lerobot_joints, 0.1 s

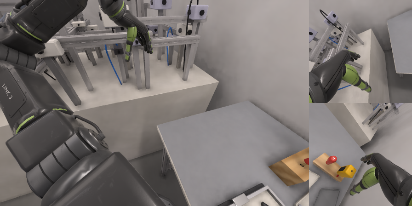R joints 101 34 -69 43 98 -90 -58, 629 -291 251, 13 -14 -98, 39 92 -8, 96, tips 15 -12 123, 21 106 124, 4 106 125, -13 107 122, -28 104 102. L joints 14 109 24 107 107 -85 24, 371 401 338, 0 0 -100, -100 0 0, 96, tips 15 12 123, 21 -106 124, 4 -106 125, -13 -107 122, -28 -104 102. Torso joints 393. Base. Head 43 43. Camera 84 57 488, 54 50 -68, 68 -74 0
{"right_j1.pos": 101.3, "right_j2.pos": 34.1, "right_j3.pos": -68.8, "right_j4.pos": 43.2, "right_j5.pos": 98.5, "right_j6.pos": -89.8, "right_j7.pos": -57.7, "right_grip.pos": 100, "right_thumb_x.pos": 15.0, "right_thumb_y.pos": -12.1, "right_thumb_z.pos": 123.0, "right_index_x.pos": 21.1, "right_index_y.pos": 105.7, "right_index_z.pos": 124.2, "right_middle_x.pos": 4.0, "right_middle_y.pos": 106.4, "right_middle_z.pos": 125.3, "right_ring_x.pos": -12.5, "right_ring_y.pos": 106.7, "right_ring_z.pos": 121.6, "right_little_x.pos": -28.1, "right_little_y.pos": 104.4, "right_little_z.pos": 102.2, "left_j1.pos": 13.6, "left_j2.pos": 109.4, "left_j3.pos": 24.2, "left_j4.pos": 106.6, "left_j5.pos": 107.0, "left_j6.pos": -84.6, "left_j7.pos": 23.8, "left_grip.pos": 100, "left_thumb_x.pos": 15.0, "left_thumb_y.pos": 12.0, "left_thumb_z.pos": 123.1, "left_index_x.pos": 21.1, "left_index_y.pos": -105.6, "left_index_z.pos": 124.2, "left_middle_x.pos": 4.0, "left_middle_y.pos": -106.2, "left_middle_z.pos": 125.3, "left_ring_x.pos": -12.6, "left_ring_y.pos": -106.9, "left_ring_z.pos": 121.5, "left_little_x.pos": -28.2, "left_little_y.pos": -104.4, "left_little_z.pos": 102.2, "t1.pos": 393.1, "forward.pos": 0.0, "left.pos": 0.0, "turn_left.pos": 0.0, "pan.pos": 42.7, "tilt.pos": 42.6}

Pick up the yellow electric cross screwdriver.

{"right_j1.pos": 101.0, "right_j2.pos": 33.6, "right_j3.pos": -67.5, "right_j4.pos": 40.3, "right_j5.pos": 100.4, "right_j6.pos": -91.2, "right_j7.pos": -52.9, "right_grip.pos": 100, "right_thumb_x.pos": 14.9, "right_thumb_y.pos": -12.0, "right_thumb_z.pos": 123.1, "right_index_x.pos": 21.1, "right_index_y.pos": 105.6, "right_index_z.pos": 124.3, "right_middle_x.pos": 3.9, "right_middle_y.pos": 106.3, "right_middle_z.pos": 125.3, "right_ring_x.pos": -12.6, "right_ring_y.pos": 106.7, "right_ring_z.pos": 121.6, "right_little_x.pos": -28.2, "right_little_y.pos": 104.3, "right_little_z.pos": 102.2, "left_j1.pos": 13.6, "left_j2.pos": 109.4, "left_j3.pos": 24.2, "left_j4.pos": 106.6, "left_j5.pos": 107.0, "left_j6.pos": -84.6, "left_j7.pos": 23.8, "left_grip.pos": 100, "left_thumb_x.pos": 15.0, "left_thumb_y.pos": 11.9, "left_thumb_z.pos": 123.1, "left_index_x.pos": 21.1, "left_index_y.pos": -105.6, "left_index_z.pos": 124.2, "left_middle_x.pos": 4.0, "left_middle_y.pos": -106.2, "left_middle_z.pos": 125.3, "left_ring_x.pos": -12.6, "left_ring_y.pos": -106.9, "left_ring_z.pos": 121.5, "left_little_x.pos": -28.2, "left_little_y.pos": -104.4, "left_little_z.pos": 102.2, "t1.pos": 393.0, "forward.pos": -0.1, "left.pos": -0.1, "turn_left.pos": 0.0, "pan.pos": 42.7, "tilt.pos": 42.6}
